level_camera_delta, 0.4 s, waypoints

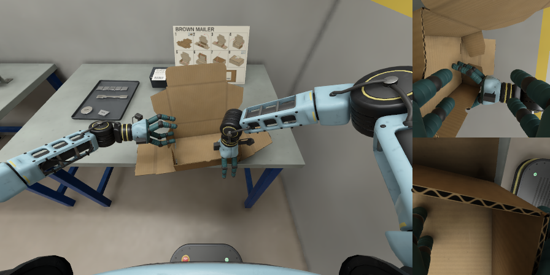R 78 570 330, -1 100 3, 14 3 -99, 112, tips 19 -66 131, 19 66 131, -19 67 131, -19 -66 131. L -128 454 386, 94 23 26, 22 -97 6, 62, tips 19 39 131, 19 -39 131, -19 -39 131, -19 39 131. Base. Head 0 52. Camera 1433, 0 79 61, 100 0 0

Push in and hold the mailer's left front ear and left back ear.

R500506498496499499499t499504501i500500500m500500500r500509503 L507517479500508499503i500497500m500500500r500501500 B500500500
